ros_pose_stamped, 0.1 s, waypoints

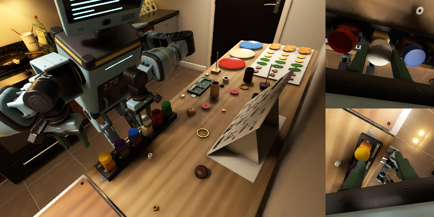R 343 -376 1039, 0 0 -100, -78 -63 0, 58. L 383 -98 958, 0 -1 -100, -1 -100 1, 44. Base. Camera 843 -455 1479, -53 56 -64, 77 62 -10
right_pose: {position: {x: 0.3432, y: -0.3758, z: 1.0391}, orientation: {x: -0.903, y: 0.429, z: -0.001, w: 0.002}}
right_gripper: {position: 0.0583}
left_pose: {position: {x: 0.3830, y: -0.0985, z: 0.9582}, orientation: {x: 1.000, y: -0.004, z: 0.002, w: 0.003}}
left_gripper: {position: 0.0444}
base: {forward: 0.0000, left: 0.0000, turn_left: 0.000}

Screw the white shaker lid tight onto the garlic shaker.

right_pose: {position: {x: 0.3431, y: -0.3759, z: 1.0392}, orientation: {x: -0.903, y: 0.429, z: -0.001, w: -0.004}}
left_pose: {position: {x: 0.3830, y: -0.0985, z: 0.9472}, orientation: {x: 1.000, y: -0.011, z: 0.003, w: 0.001}}
left_gripper: {position: 0.0419}
base: {forward: -0.0002, left: 0.0003, turn_left: 0.000}
